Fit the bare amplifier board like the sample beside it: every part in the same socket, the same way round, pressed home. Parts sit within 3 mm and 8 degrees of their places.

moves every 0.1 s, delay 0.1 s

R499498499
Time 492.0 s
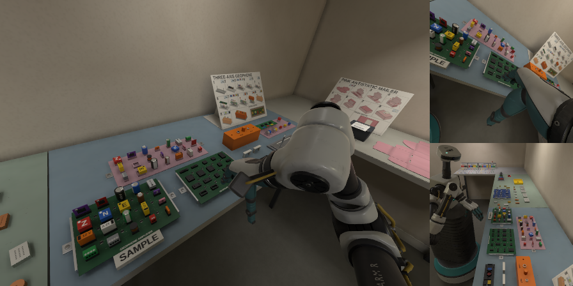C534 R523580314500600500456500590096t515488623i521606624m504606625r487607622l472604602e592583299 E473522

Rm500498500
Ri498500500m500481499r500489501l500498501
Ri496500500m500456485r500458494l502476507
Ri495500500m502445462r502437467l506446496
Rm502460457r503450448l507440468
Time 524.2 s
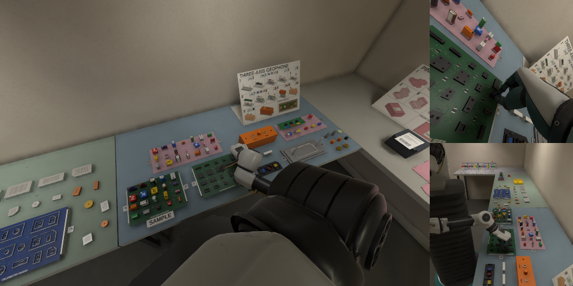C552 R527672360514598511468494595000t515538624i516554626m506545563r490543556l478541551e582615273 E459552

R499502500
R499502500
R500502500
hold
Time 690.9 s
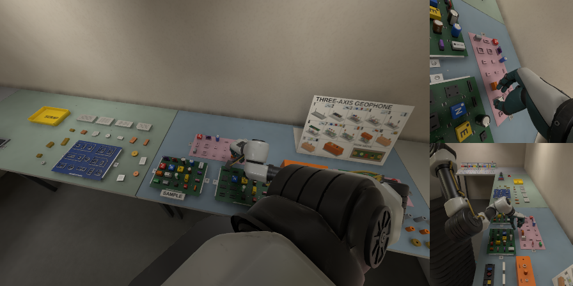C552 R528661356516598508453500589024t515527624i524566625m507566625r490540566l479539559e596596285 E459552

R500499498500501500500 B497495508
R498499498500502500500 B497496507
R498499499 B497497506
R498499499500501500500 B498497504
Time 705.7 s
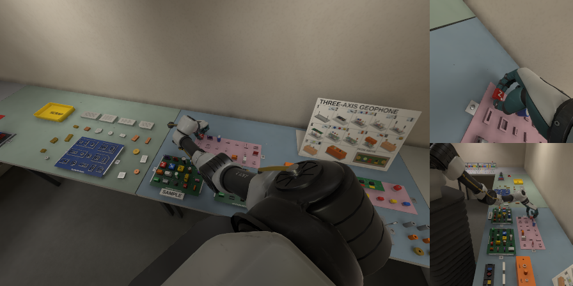C552 R482677404517599499521497598024t515527625i524566626m506566626r490540566l478540559e504613310 E459552

Rt500505498i500498499m500499499r500500499
Rt501510497i499496498m500497498r500500498l501500498
Rt501514497i499494499m500496498r500500497
Rt501512497i499495499m500495498r500500497l501500497
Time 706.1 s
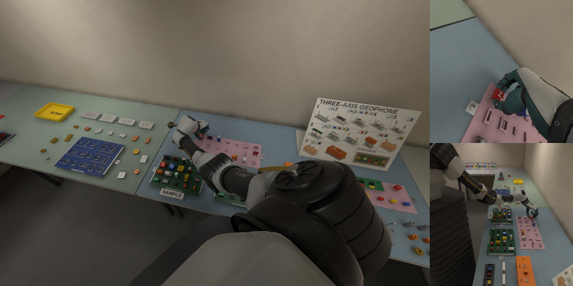C552 R482677404517599499521497598022t515528624i524565625m506565625r490540565l479540558e504612310 E459552

R500497499r500500497
R500493499i499494498r500500497l500500498
R500487498500499500500r500500497l500500498
R503481493500492500500
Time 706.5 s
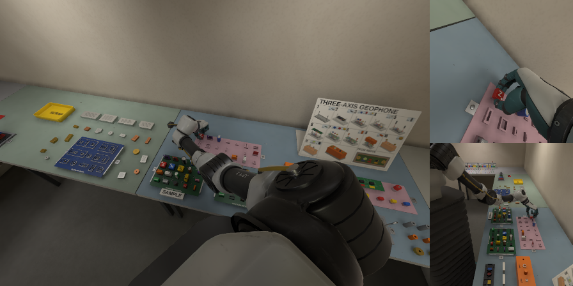C552 R481676404517599499521497598022t515529624i524565625m507565625r491540561l479540555e504613310 E459552

R506476487500485500500r500500497l500501498
R509478481500479500500
R511484477500472500500r500501498l500501498
R512489474500467500500
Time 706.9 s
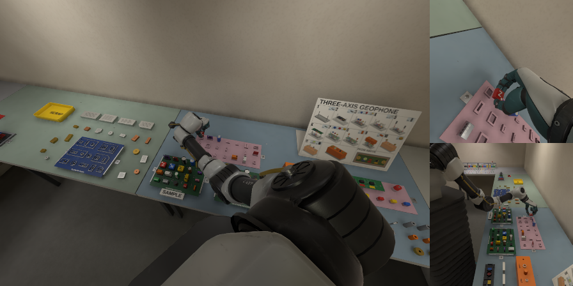C552 R484668399517599504496497600022t515529624i523565625m507565625r491540558l479541553e518623300 E459552

R513491470500462500500
R515493466500456500500r499501499l500501499
R517495464500453500500
R518495464500452500500
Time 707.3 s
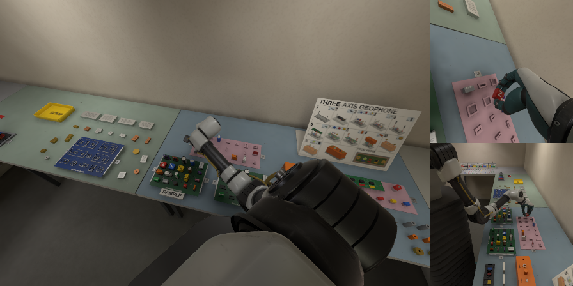C552 R490665386512598513440497580022t515529624i523565625m507565625r490541557l478542552e544626293 E459552

R517497464500453500500r500502499
R516498465499453500500
R516499466499453501500
R517500466499453501500
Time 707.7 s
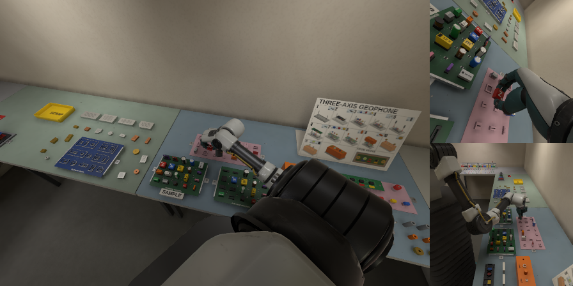C552 R496665373504598518405498530022t515529624i523565625m507565625r490542556l478542551e566618295 E459552

R517501466499453500500
R517501466499452500500
R517502467499453500500
R517503468499453500500
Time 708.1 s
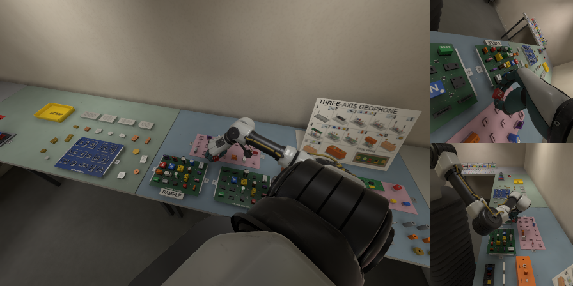C552 R504666355489598515412498452022t515529624i523565625m507565625r490543556l478542551e579604303 E459552

R517505469499454499500
R516506470499456499500
R512509476499464499500
R508511484499476499500
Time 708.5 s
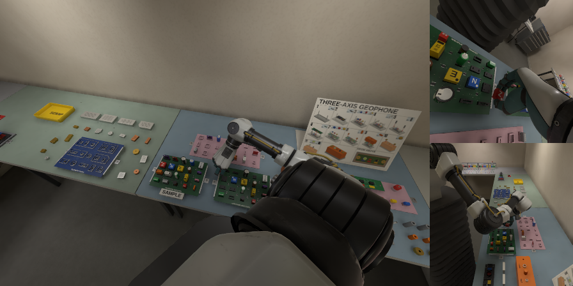C552 R511668341482598505461498408022t515529624i523565625m507565625r490543556l478542551e573610302 E459552

R504509492499487499500
R501504497
R500500500500499499500
R500499500
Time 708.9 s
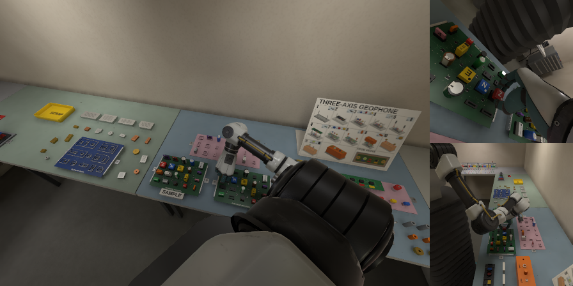C552 R512672338482598501477497403022t515529624i523565625m507565625r490543556l478542551e570613300 E459552

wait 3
R499499500
hold
R499499500
R499499500
hold
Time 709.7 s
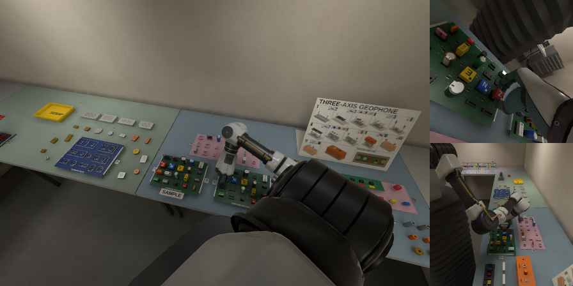C552 R512672338482598501477497403022t515529624i523565625m507565625r490543556l478542551e569614300 E459552

hold
R498500499500501500500
R497501499500502500500
R498501499500502500500
R499501500
R499502500
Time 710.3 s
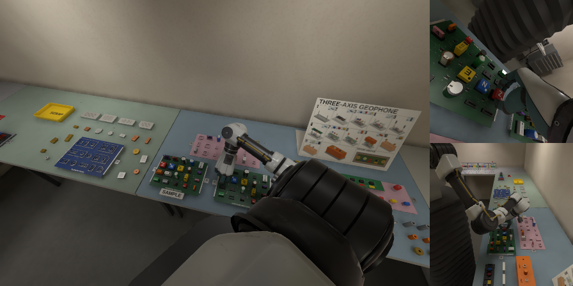C552 R512673338482598502475497403022t515529624i523565625m507565625r490543556l478542551e569614300 E459552

R499504500
R499504500
hold
hold
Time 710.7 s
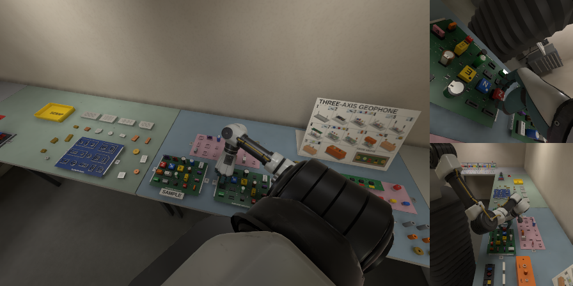C552 R512673338482598502475497403021t515529624i523565625m507565625r490543556l478542551e568614300 E459552

R499502500500502500500
R498502500500504500500
hold
hold
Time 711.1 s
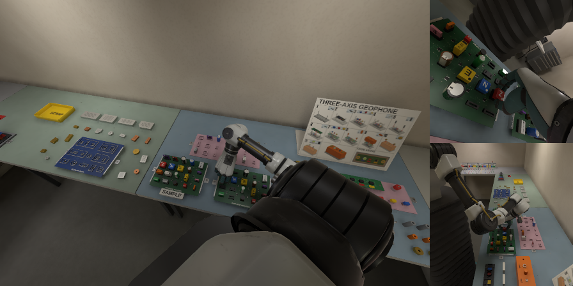C552 R512673338482598502472497404021t514529624i523565625m507566625r490543556l478542551e569614300 E459552

hold
R499502500500499500500
Rt502510498i500495499m499494498
hold
hold
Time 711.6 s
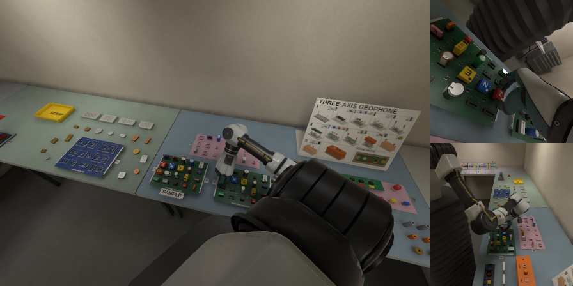C552 R512673338482598502473497404021t514529624i524565625m506565625r490543556l478542551e569614300 E459552

R499505500t503519494i499491497m499490496r500500501
R499507500t505531488i498485495m499484493l500499501
R499509500t505534486i497483494m499483493
R499511500r500500499l501500500
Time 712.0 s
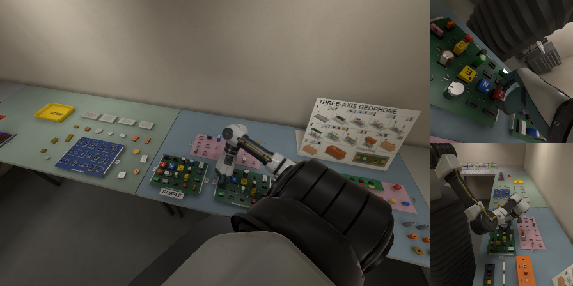C551 R512674339482598502473497404020t514529624i524564625m505565624r490543557l478541552e569615300 E459552

R500512500500500499500t505534485l500501499
R500513500
hold
R498510500
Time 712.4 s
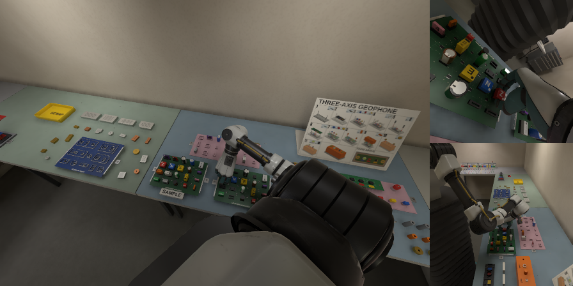C551 R512676339482598502474498404019t513530623i523564625m505565624r490543556l478542551e568615300 E459552

hold
hold
R499505500
R499501500t504526491i499487496m501488496
R499500500t501509498i500495499m500495499
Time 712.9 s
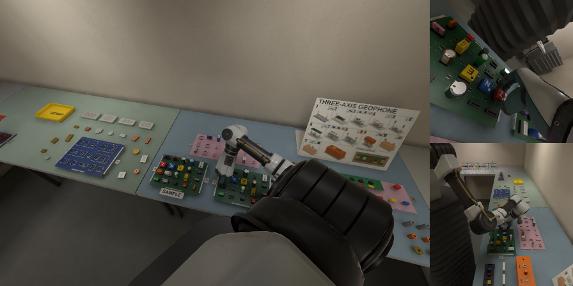C551 R512675339482598502473497404020t514530623i523564625m505565624r490543556l478542551e568615300 E459552

Rt500499500i500501500m499501500
Rt500497500i499503500m499502500
hold
hold
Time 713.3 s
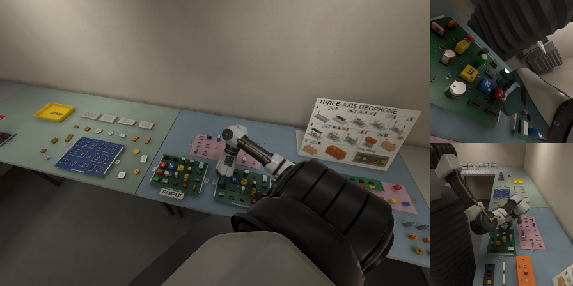C552 R512676338482598502473497404026t514527624i523567625m505567625r490543556l478542551e568615299 E459552

R499497500
R498484501500502500500i500499500
R495471504500505500500t501499501i501501501m501501501r500498510l501497509
R485468515499517498500t502506499i500498499m501498499r500498509l501497508
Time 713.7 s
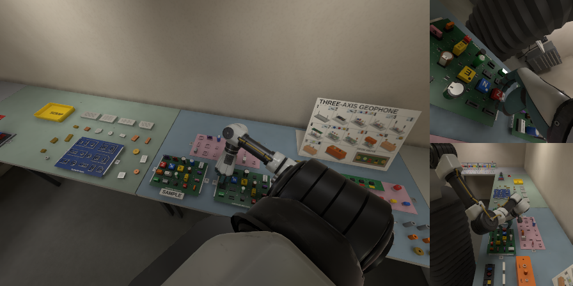C552 R512670339483598503470498405027t514526624i523568625m505568625r490542558l478541553e572611301 E459552

R474472527498529497500t503518496i499492498m501492498r500499505l501499504
R467482534497536497500t503527491i499487496m500487495r500500497l501501498
R465493537497539497500t500499501i500500501m500500501r500500501l500500501
R465501537497540497500t498485504i501506502m500506503
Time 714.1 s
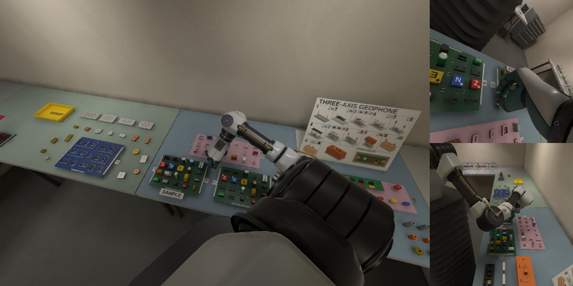C552 R499662353490599506427497431000t517545619i523559623m506559622r490540562l479540557e566611306 E459552

R465505537497540498500r500500502l500500502
R466508537497540499500r500500502l500500501
R467510537496539499500
R468512534496537500500i500501500
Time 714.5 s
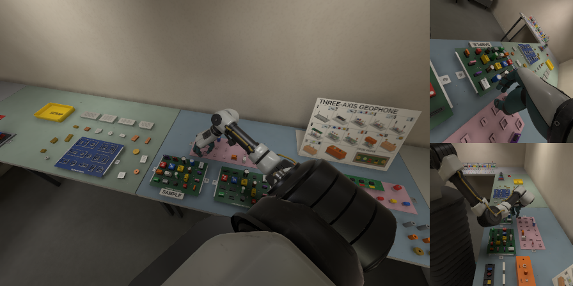C552 R485665370495600503401496484023t515528624i523566625m506566625r490540566l479539559e551618307 E459552

R471515531497534500500
R479515522499524500500
R487514512500515500500
R495509504
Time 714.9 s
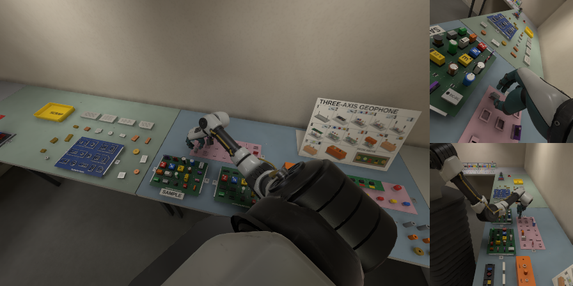C552 R476672380496600500403496522024t515528624i523566625m506566625r490540566l478539559e538621306 E459552

R499502500501502500500
hold
hold
hold
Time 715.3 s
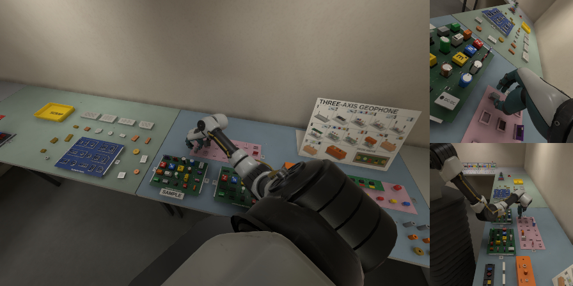C552 R476673380496600501403495524024t515528624i523566625m506566625r490540566l478539559e537621305 E459552

hold
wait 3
R500504499
R500509499500500499500
R500510499
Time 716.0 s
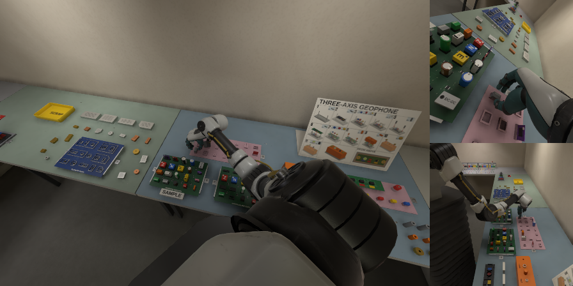C552 R476675380496600501403496524024t515528624i523566625m506566625r490540566l478539559e536621305 E459552

R500507499t500504500i500496500m500495500
R500503498
Rt500504500i500496500m500495500
Rt500503500i500496500m500495500
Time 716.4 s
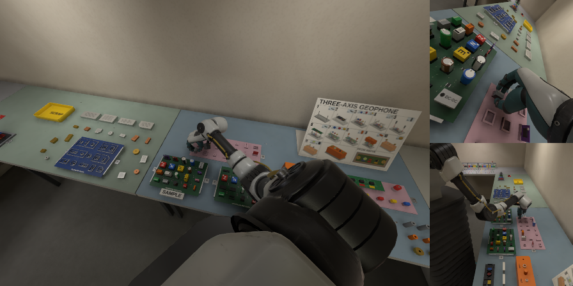C552 R476678380496600501403496524016t515531624i523563625m506561626r490540566l478539559e536621305 E459552

Rt500503500i500496500m500495500
Rt500503500i500496500m500499499
Rt500499500i500495500m500500499
Rt500503499i500499499m500497498
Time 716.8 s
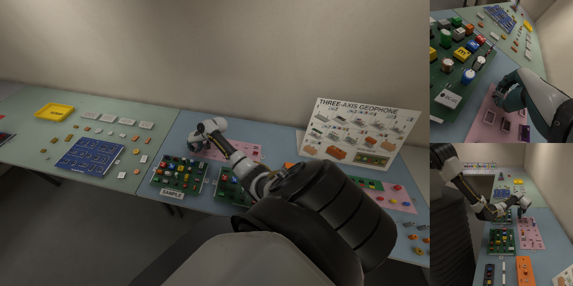C552 R476677380496600501403496524012t515532624i524559626m506560625r490540566l478539559e536621305 E459552

Rt501507498i499498499m500494499r500500498l501500498
Rt501512497i499496498m500493498r500500497
Rl501500497
R500498499i499495498m500493497r500500497
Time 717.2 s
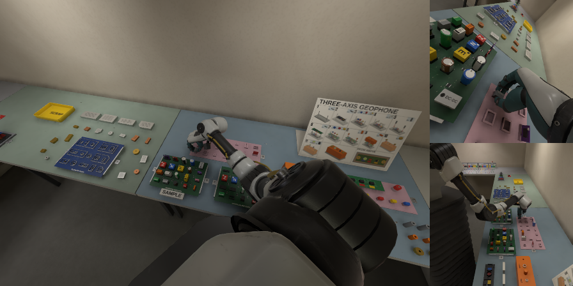C552 R476677380496600501403496524010t515534624i523559625m506559626r490540564l479539558e536621305 E459552

R500497499r500500497l500500498
R500493499l500500498
R501487497500499500500r500500497l500500498
R508480487500492500500
